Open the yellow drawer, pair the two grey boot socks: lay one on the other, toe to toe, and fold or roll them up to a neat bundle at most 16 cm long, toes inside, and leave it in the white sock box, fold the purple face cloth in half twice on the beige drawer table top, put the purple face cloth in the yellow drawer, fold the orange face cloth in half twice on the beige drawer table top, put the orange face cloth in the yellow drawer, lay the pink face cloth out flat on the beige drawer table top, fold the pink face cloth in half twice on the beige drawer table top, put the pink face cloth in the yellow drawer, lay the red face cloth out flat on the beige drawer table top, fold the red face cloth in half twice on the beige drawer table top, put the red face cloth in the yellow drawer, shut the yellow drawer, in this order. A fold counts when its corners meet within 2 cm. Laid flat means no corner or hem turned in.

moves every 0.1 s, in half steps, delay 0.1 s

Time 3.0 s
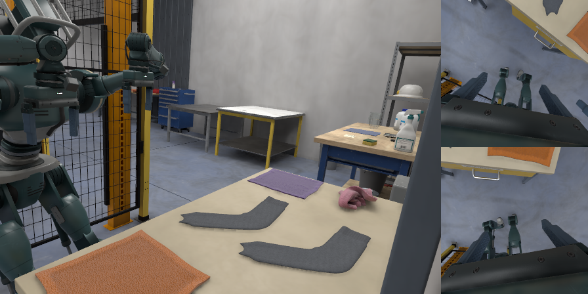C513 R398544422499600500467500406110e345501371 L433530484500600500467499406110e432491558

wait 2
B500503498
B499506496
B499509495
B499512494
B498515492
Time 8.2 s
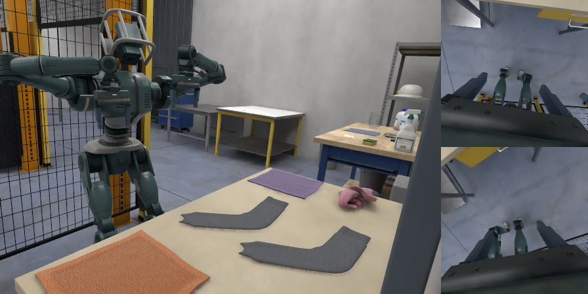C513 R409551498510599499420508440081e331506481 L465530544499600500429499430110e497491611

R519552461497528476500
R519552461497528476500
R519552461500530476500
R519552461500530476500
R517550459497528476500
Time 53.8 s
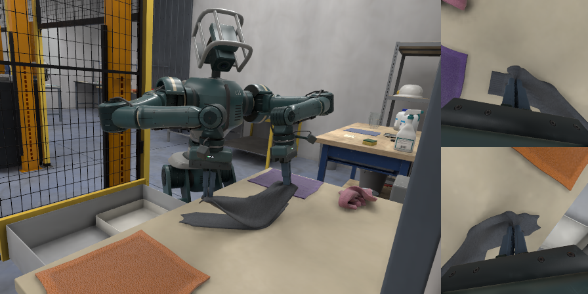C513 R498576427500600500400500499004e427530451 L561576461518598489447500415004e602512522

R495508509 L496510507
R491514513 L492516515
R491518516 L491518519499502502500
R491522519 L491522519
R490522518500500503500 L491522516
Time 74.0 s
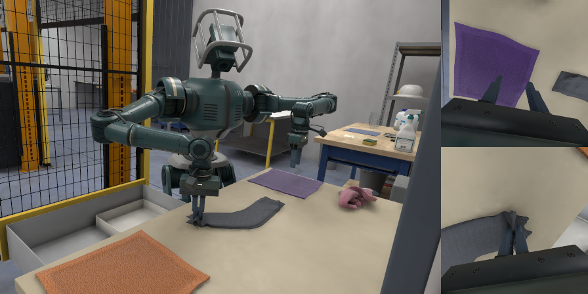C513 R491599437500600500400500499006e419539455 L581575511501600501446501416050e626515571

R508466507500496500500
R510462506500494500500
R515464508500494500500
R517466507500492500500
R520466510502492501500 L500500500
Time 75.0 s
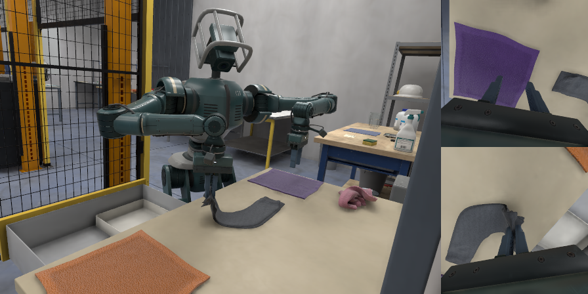C513 R501583442499600500401499485006e428534451 L581575511501600501446501416050e626514571

R532480515500486500500
R532484515500486500500
R534486516500486500500
R536488516500486500500
R536488516500484500500
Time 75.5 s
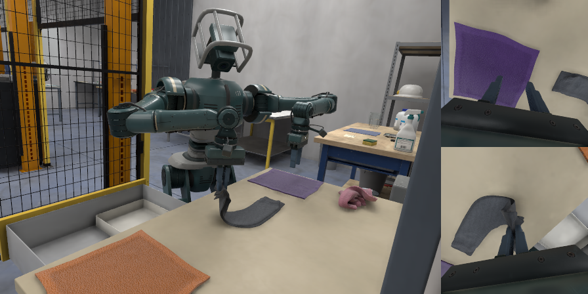C513 R510578446499600500404499473006e437532449 L581575511501600501446501416050e626514571

R536492516500484500500
R536496516500486500500
R536500516500486500500
R536500516500484500500
R537502519500484500500
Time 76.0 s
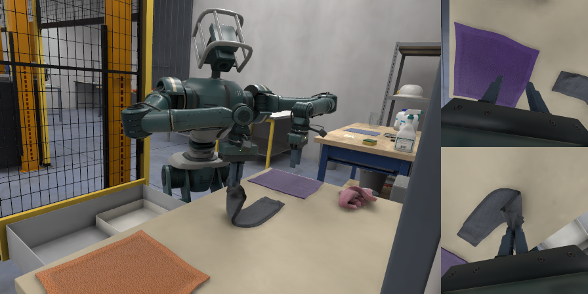C513 R518577450499600500408499461006e445532448 L581575511501600501446501416050e626514571

R537504519498484499500
R536508516498484499500
R535510515500486500500
R535512518500486500500
R535516518500486500500
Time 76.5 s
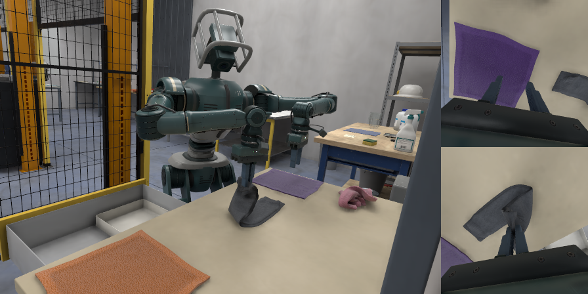C513 R529578455499600500415499448006e456533448 L581575511501600501446501416050e626514571

R532518515500486500500
R531520514501486498500
R531522514501488498500
R528526514500488500500
R526530513500490500500
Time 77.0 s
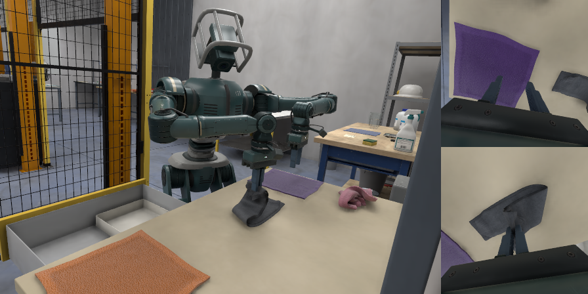C513 R538584459499600500422500438006e465535450 L581575511501600501446501416050e626514571

R523532510498490499500
R519532509498492499500
R517534507500492500500
R513538506500494500500
R509538505500496500500
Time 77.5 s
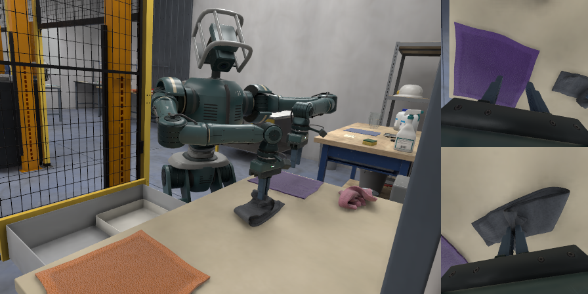C513 R543592462499600500427499432006e469538452 L581575511501600501446501416050e626514571

R506532502
R506522502500498500500
R504512501
hold
hold
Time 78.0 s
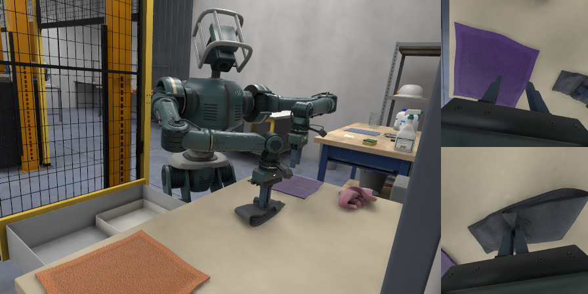C513 R545598462499600500428499430006e471541453 L581575511501600501446501416050e626514571

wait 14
R500504500500500500520
R498502499
R497498497
R497496497501500498500
R498494499
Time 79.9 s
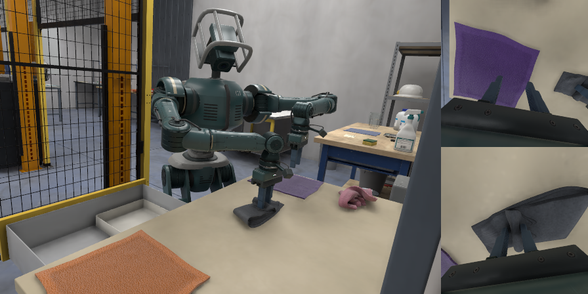C513 R545598463499600499429499430026e471541453 L581575511501600501446501416050e626514571

R498492499
R498492499
hold
hold
hold
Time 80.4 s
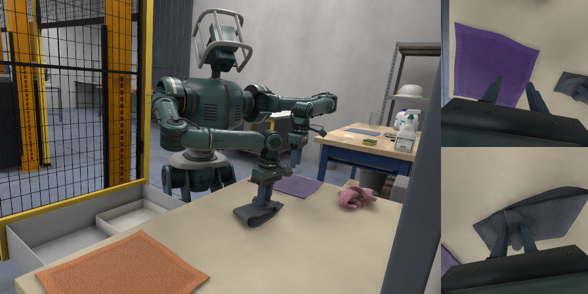C513 R544596462500600500429500430026e470540453 L581575511501600501446501416050e626514571

R500484500 L497502497500500500480
R497466497 L494504492499500502500
R491454489 L485508481
R482450481 L477514469499502502500
R471458469 L467520455
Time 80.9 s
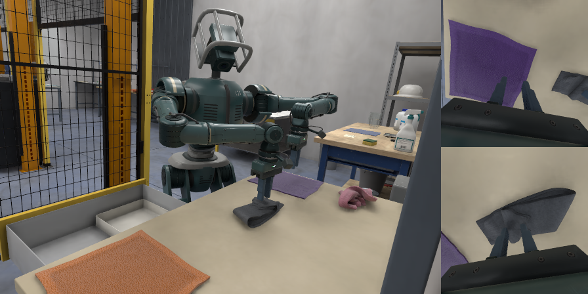C513 R543589461500600500429500430026e469537452 L579576508500600500446500416030e626515568

R461470460 L460524446500504500500
R455476457 L455526442
R455476457 L457526440500504500500
R456474456 L458526442498504499500
R456476456 L460526443498504499500e467506431
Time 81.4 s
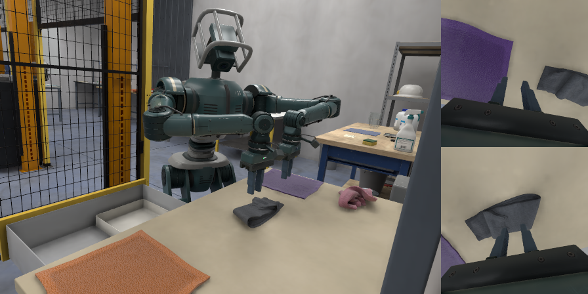C513 R531580449500600500429500430026e456532448 L567583492500600501443500418030e620517545

R450480454 L463524451
R447484451 L469522459499502502500
R444484448 L474522466
R443486450 L475524468
R443486450 L475524468
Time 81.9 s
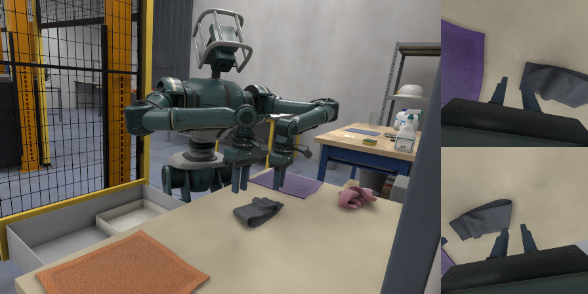C513 R518576437500600500429500430026e446530448 L559589482500600500442500419030e614520534

R446488450 L475522468
R456490459 L480518474
R467492471 L486512482
R483496485 L492506491
hold
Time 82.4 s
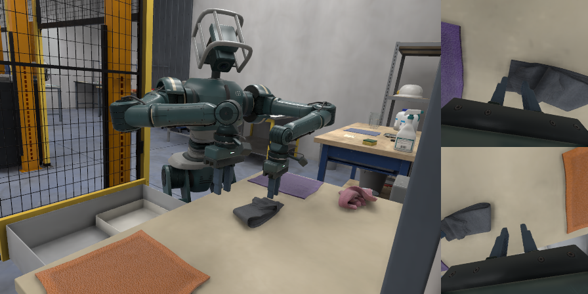C513 R507573427500600500429500430026e435528448 L554594475500600500442500419030e607523526

R500500500
hold
L500502500
L498508499
L498516496
L497520495
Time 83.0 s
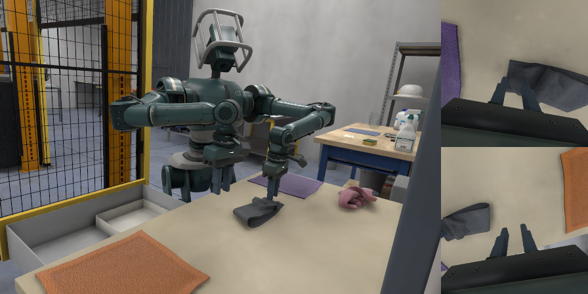C513 R507573427500600500429500430026e435528448 L553596475500600500442500419030e607524526

L495520496
L497514497
hold
hold
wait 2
L500504500
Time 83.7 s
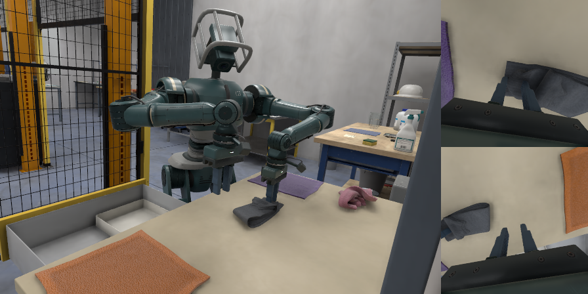C513 R507573427500600500429500430026e435528448 L553598474500600500442500419030e606526525

L500506500
L500508500
L500508500
hold
hold
L500508500501498498500
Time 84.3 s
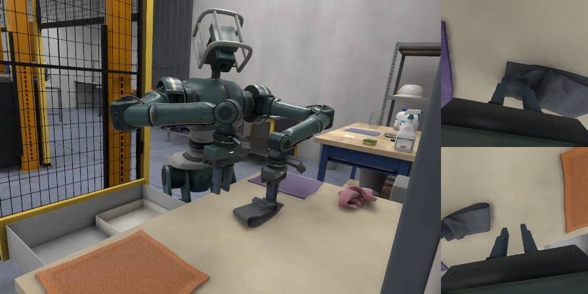C513 R507573427500600500429500430026e435528448 L553599474499600500442499419030e606526525

hold
L500506500
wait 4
L500506500500500500490
L500508500500500500490
L502508501501500498490
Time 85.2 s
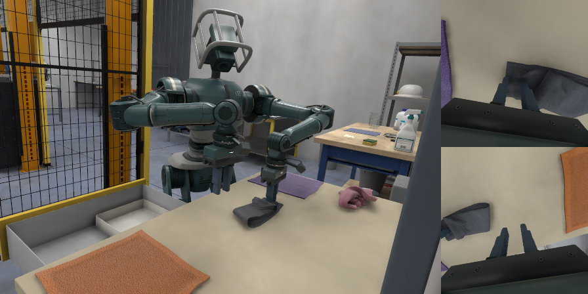C513 R506573427500600500429500430026e435528448 L553599474500600499442499418021e606526525

L503506503501500498490
L503506503501500498492
L500508503503500500495
L500508503
hold
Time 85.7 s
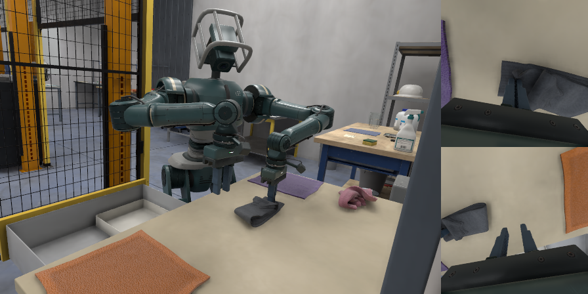C513 R506573427500600500429500430026e435528448 L553599474500600500442500418003e606526525

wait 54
R494500498500502500500 L502502501
R487500494500508500500 L500494500501502498500
R480498493500512500500 L498482499
R475496492500516500500 L495470496
R472496489500518500500 L492468493
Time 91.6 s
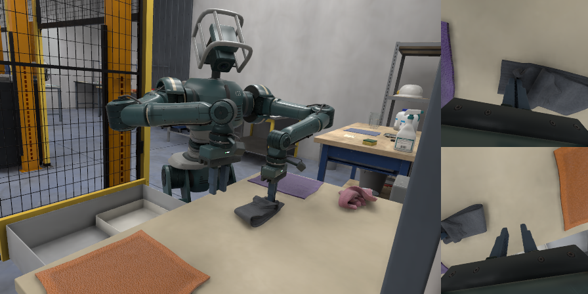C513 R503572425500600500423500436026e432528449 L552596473501600500442500419003e606524524

R472498489500518500500 L491470489
R471498490500518500500 L491470486500502500500
R473498492500518500500 L489470485
R473498492500516500500 L488472484
R474498490500516500500 L486476482
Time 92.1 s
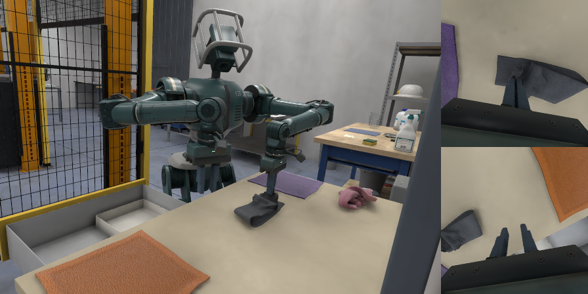C513 R496572423500600500414500448026e427527450 L550588470500600500441500419003e604521522

R474498490500518500500 L485478481
R474498490502518501500 L484480478
R473498492502516501500 L483480477
R474496490500516500500 L481482476500502500500
R475496492500516500500 L481486476
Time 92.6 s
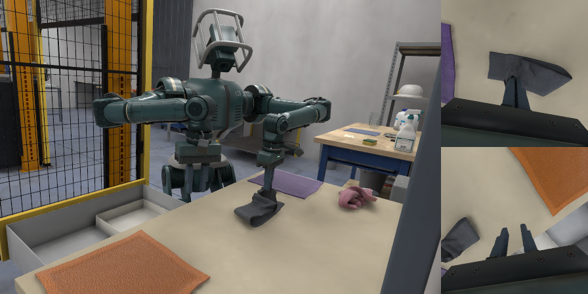C513 R489571420500600500407500462026e422527452 L546583465500600500441501419003e599519518

R474498490500516500500 L481490476
R474498490500516500500 L480492474
R473498492500518500500 L478492473
R473498492500518500500 L478496473
R474498490500516500500 L480500474
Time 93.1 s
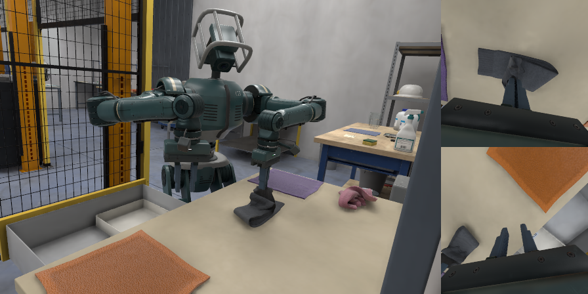C513 R482570418500600500402500478026e417527454 L540580458500600500440501420003e592518513

R478498491500514500500 L483502480500502500500
R486498495500510500500 L489500485
R491498498 L494500492
hold
hold
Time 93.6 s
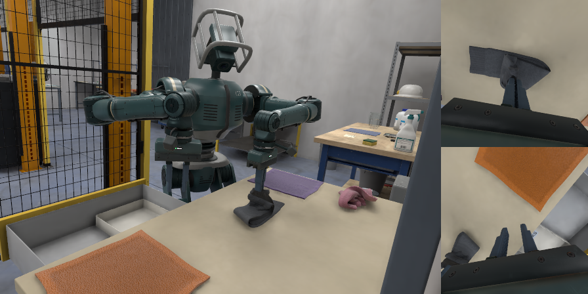C513 R477570416500600500401500487026e414526455 L537580454500600501440501420003e587518510

hold
R496500499500504500500 L497500495
R490500496500508500500 L494502489
R483498493500512500500 L488504484499500502500
R480498493500516500500 L483504480
R483498495500516500500 L483508477
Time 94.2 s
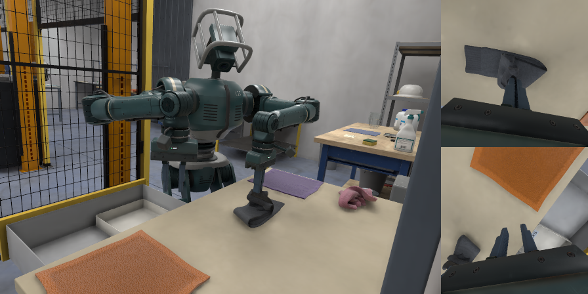C513 R475569415500600500400500493026e413526456 L535581451500600500440500420003e585519509

R489498498500516500500 L483512480
R496500499500516500500 L485516481
R500500500500516500500 L486518482
R500500500500518500500 L488522484
R500500500500518500500 L491524486
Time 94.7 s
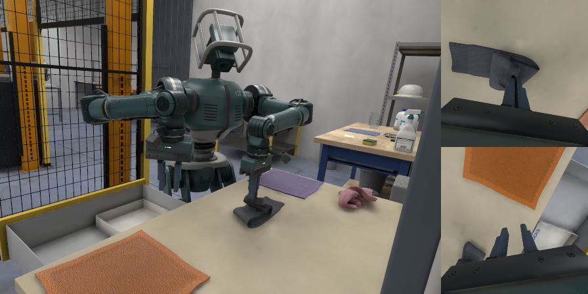C513 R473569415500600500401500511026e411526457 L531585445500600500440500420003e576522505

R500500500500516500500 L491526489
R500500500500516500500 L494526489
R500500500500516500500 L494526492
R500500500500516500500 L497528495
R500500500500514500500 L498524496
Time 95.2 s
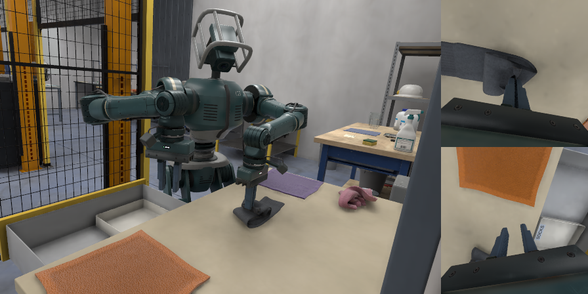C513 R472569415500600500403500525026e411526457 L529591443500600500440500420003e573525504

R501500498500510500500 L497516497
hold
R500500500 L500502500
hold
hold
L497500497500502500524
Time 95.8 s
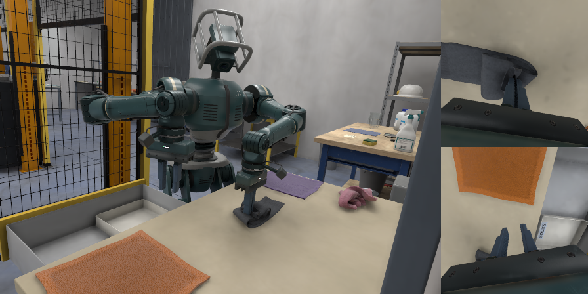C513 R473569415500600500405500530026e412526456 L528594443500600500440500420003e572528504

L495500493
L491502489
L489500485
L486500485
L488498484
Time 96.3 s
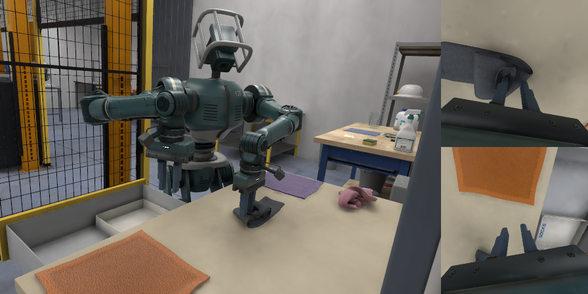C513 R473569415500600500405500530026e412526456 L526594440500600500439500421027e567528503

L488500484
L488498484
L489496488
L492490491
L497484495
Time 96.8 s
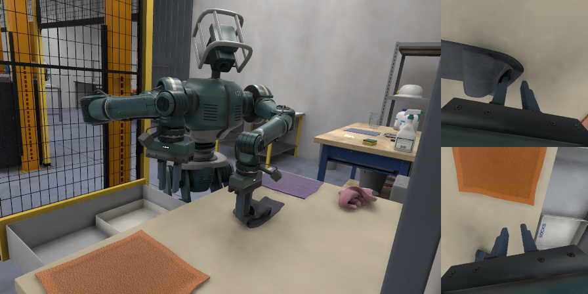C513 R473569415500600500405500530026e412526456 L523594436500600500439500421027e561528502

L498480499
L500480500
L501480498
L500480500
L500480500
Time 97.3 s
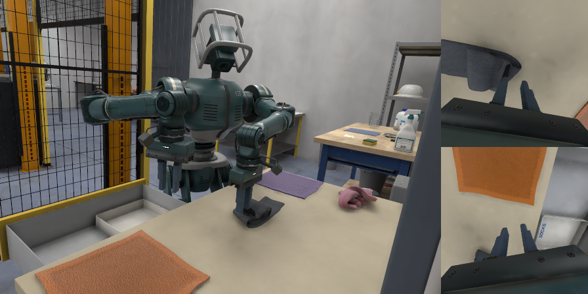C513 R473569415500600500405500530026e412526456 L523589436500600500439500421027e560526501

L500484500
L500490500
hold
L500498500
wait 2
L508494512
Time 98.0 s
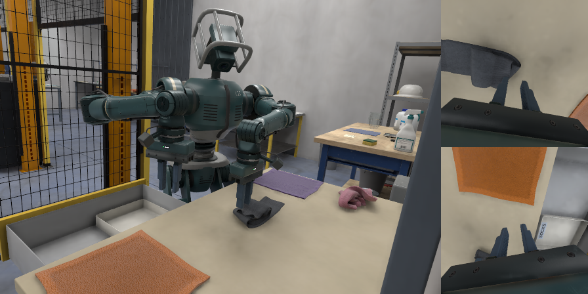C513 R473569415500600500405500530026e412526456 L523585436500600500439500421027e561524501

L520486526
L532478539
L539476550501500498500
L542480555
L543488557
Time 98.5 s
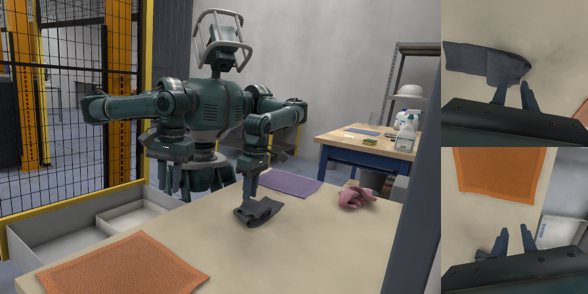C513 R473569415500600500405500530026e411526457 L530581445501600500439500421027e578520506

L545502558502498501500
L546512559
L546514559502496501500
L546514559
L546516559501498498500e555494543
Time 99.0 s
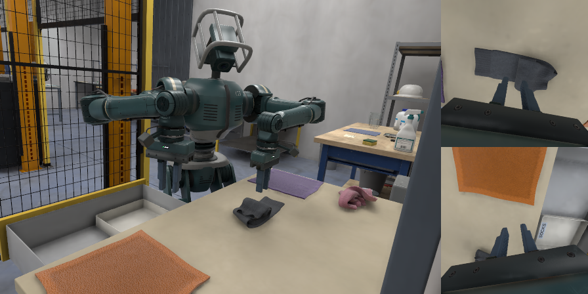C513 R473569415500600500405500530026e411526457 L541582459500600500440500420027e593519514

Re500498500 L543520557501498498500
L537534549
L532548542
L525546532
L516532522
